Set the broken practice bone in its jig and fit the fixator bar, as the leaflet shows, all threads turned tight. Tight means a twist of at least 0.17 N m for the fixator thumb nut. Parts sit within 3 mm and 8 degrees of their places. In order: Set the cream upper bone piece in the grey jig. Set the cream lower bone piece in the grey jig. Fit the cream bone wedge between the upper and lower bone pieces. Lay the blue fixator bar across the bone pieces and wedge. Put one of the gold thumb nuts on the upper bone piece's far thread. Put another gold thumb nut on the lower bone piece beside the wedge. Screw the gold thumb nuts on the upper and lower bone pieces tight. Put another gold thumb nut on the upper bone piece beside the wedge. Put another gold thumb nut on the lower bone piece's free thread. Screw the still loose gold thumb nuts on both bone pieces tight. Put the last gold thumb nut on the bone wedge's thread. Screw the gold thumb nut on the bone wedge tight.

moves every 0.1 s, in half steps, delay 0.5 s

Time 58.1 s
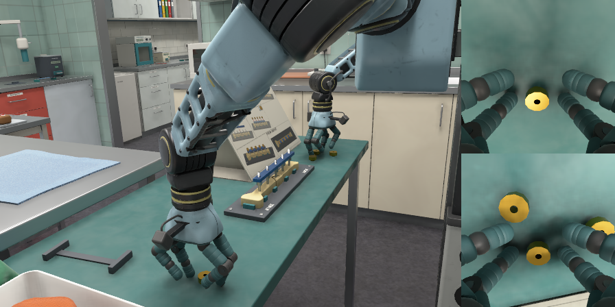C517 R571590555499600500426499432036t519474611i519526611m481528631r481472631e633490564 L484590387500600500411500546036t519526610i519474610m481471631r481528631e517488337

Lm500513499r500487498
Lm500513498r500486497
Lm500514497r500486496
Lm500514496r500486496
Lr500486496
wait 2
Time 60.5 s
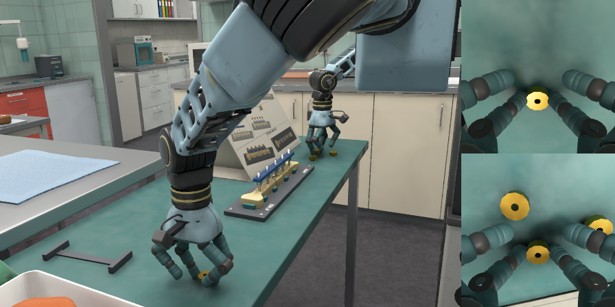C517 R571587555499600500426499432036t519474611i519526611m481518633r481482633e634490563 L484589387500600500411500546036t519526610i519474610m481482633r481517633e518488336

R472476451502366499500 L500424522500492500500
R471492450499362498500 L501434540500486500500
R472498451499362498500 L504446555500480500500
R471498450500362500500 L504464570499476498500
R471500450500362500500e453512520 L505480579501472497500
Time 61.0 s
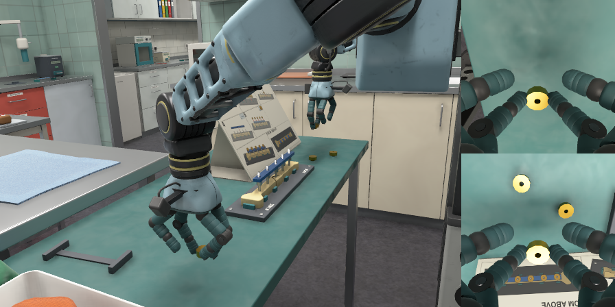C517 R569565552499600500454500411036t519474611i519526611m481518633r481482633e641485560 L484576387499600500411499546036t519526610i519474610m481482633r481517633e524486333

R471500450501362502500e447510518 L504492582502472499500
R471500450501362502500e449506517 L505498583502470499500
R472498451501362502500e445506515 L505500583500472500500
R474498450500362500500 L505498583500470500500
R472498451500362500500 L505498583501470502500e428500561
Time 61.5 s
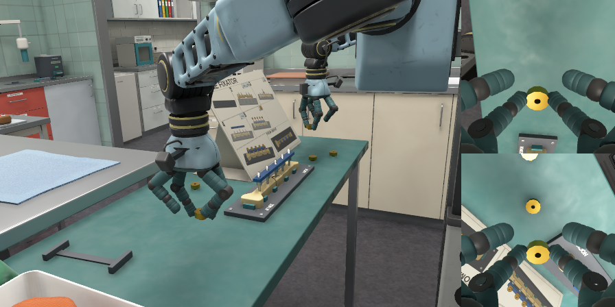C517 R563563541500600500548500413036t519474611i519526611m481518633r481482633e634487563 L484564397499600500406500535036t519526610i519474610m481482633r481517633e523486334

R472498451500362500500 L508498584503470501500
R471498450500362500500 L512498583503470501500
R471498450498362501500 L519498581502470499500
R473500449498362501500 L526498579500470500500
R474500450498362501500e434504499 L536498575500470500500
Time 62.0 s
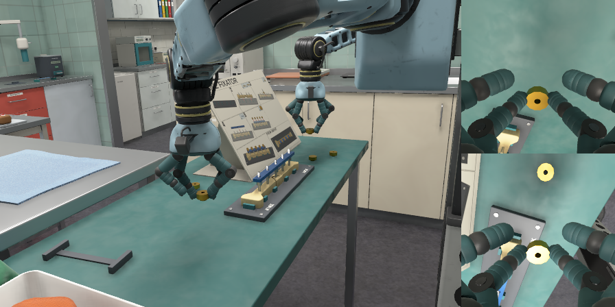C517 R556563531500600500600500493036t519474611i519526611m481518633r481482633e623489567 L485563415500600499401500515036t519526610i519474610m481482633r481517633e507487343

R474500450500362500500e428498497 L546498568500468500500
R472498451501364502500 L553498565503468501500
R472498451501364502500 L558498562503470501500
R471498450500362500500 L561500558503470501500
R471498450500362500500 L564500556502472499500
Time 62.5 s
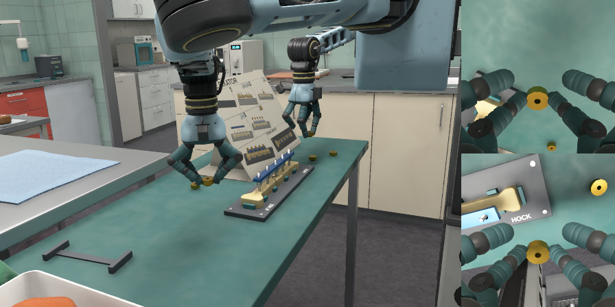C517 R550563521500600500560500580036t519474611i519526611m481518633r481482633e609492568 L487563432500600500400500493036t519526610i519474610m481482633r481517633e494487357

R471498450500362500500e430492482 L564500556502470499500e477508573
R472498451498362501500e432486478 L563498554502472499500
R472498451500362500500e434490477 L562498552500472500500
R472498451500364500500e438492476 L560498549500474500500
R474500450500368500500e439492474 L555498545502476499500
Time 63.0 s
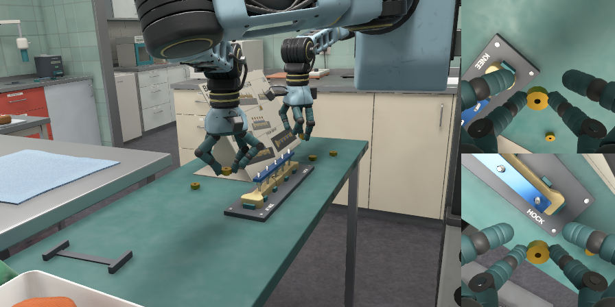C517 R544563511500600501466499594036t519474611i519526611m481518633r481482633e594492567 L498563445499600500404499471036t519526610i519474610m481482633r481517633e487489371

R475498456500378500500 L548498540502478499500
R479500461500396500500 L541500533502482499500
R488498475500432500500 L529500522500488500500
R496498486498464501500
R499498496498488501500
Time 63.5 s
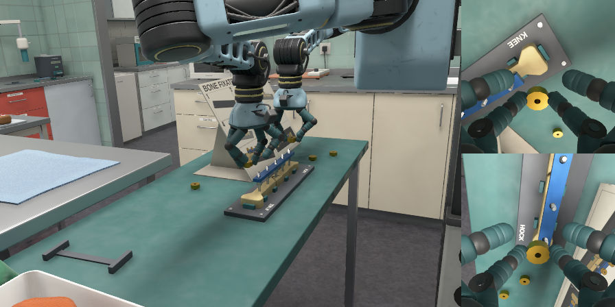C517 R538563501500600501403500524036t519474611i519526611m481518633r481482633e580490563 L511563457499600500412499453036t519526610i519474610m481482633r481517633e483491386

L503498501
L502498499502500499500
hold
hold
hold
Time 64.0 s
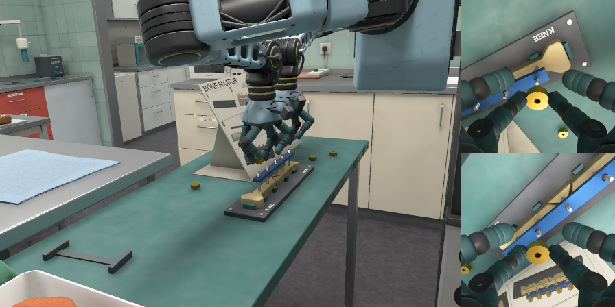C517 R534563495500600500406500467036t519474611i519526611m481518633r481482633e571488558 L517563462500600500417499444036t519526610i519474610m481482633r481517633e482493396

R502510499 L500510500
R502520499 L501520502
R502526499502500499500 L501526502
R503524501 L500524500
R503520501 L500520500
